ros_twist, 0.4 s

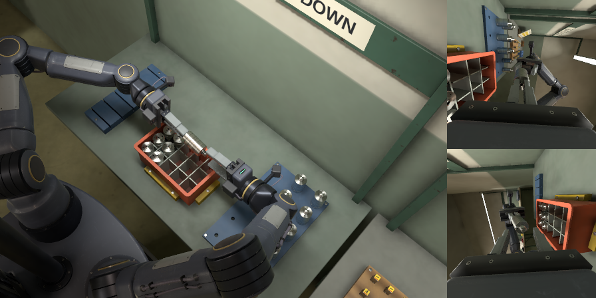R 439 -110 191, 0 99 -11, 0 -11 -99, 50. L 439 0 196, 0 -99 -14, 0 -14 99, 9. Base. Camera 79 -458 1138, 37 32 -87, 69 -72 3

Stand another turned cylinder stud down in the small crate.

right_twist: {linear: {x: 0.017, y: -0.089, z: -0.045}, angular: {x: -0.70, y: 0.00, z: 0.00}}
right_gripper: {position: 0.050}
left_twist: {linear: {x: 0.009, y: -0.003, z: -0.014}, angular: {x: 0.69, y: 0.02, z: 0.00}}
left_gripper: {position: 0.000}
cmd_vel: {linear: {x: 0.000, y: 0.000}, angular: {z: 0.000}}
